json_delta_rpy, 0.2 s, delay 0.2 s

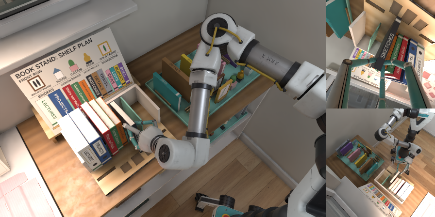R 597 -123 224, 69 -39 -61, 51 86 4, 13, tips 0 -20 198, 5 8 196, -2 9 195. Base. Camera 350 214 1007, 18 -49 -85, -94 -34 0

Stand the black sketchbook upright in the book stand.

{"arm": {"position": {"x": 0.1, "y": 0.5, "z": 0.2}, "grip": 0.20}}
